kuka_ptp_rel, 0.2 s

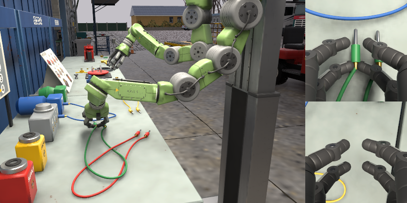R joints 51 -14 81 53 79 -123 80, 495 -480 200, 62 16 -77, 25 -97 0, 16, tips 18 -16 147, 18 16 146, -18 16 147, -18 -16 147. L joints -3 19 25 54 77 -109 47, 607 -1 34, 8 -67 -74, -99 -11 0, 16, tips 18 16 147, 18 -16 147, -18 -10 144, -18 9 144. Torso joints 740. Base. Camera 597 1068 427, -21 -94 -28, -98 22 -1

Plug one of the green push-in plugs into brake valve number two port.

R: PTP_REL {A1 -0.01, A2 0.08, A3 0.13, A4 -0.11, A5 0.07, A6 -0.12, A7 0.13}
R: GRIP(15.4)
L: PTP_REL {A1 -0.01, A2 -0.97, A3 3.38, A4 1.22, A5 1.97, A6 -3.85, A7 4.37}
L: GRIP(16.5)
SET_torso({t1 -1.1})
